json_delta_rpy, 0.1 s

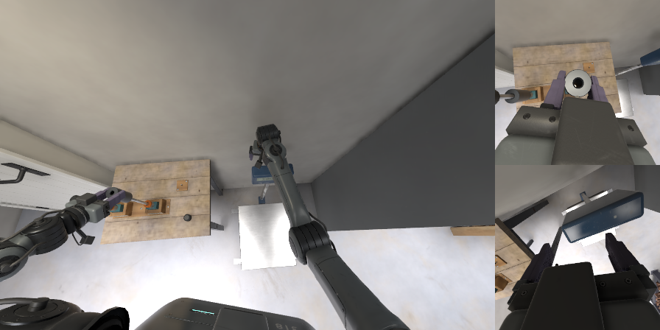R 552 -13 203, 0 0 -100, 0 -100 0, 94. L 279 493 338, 67 -4 -74, -5 -100 0, 41. Base. Camera 215 8 966, 36 5 -93, 15 -99 0

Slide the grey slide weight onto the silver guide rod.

{"left": {"grip": 0.01}}
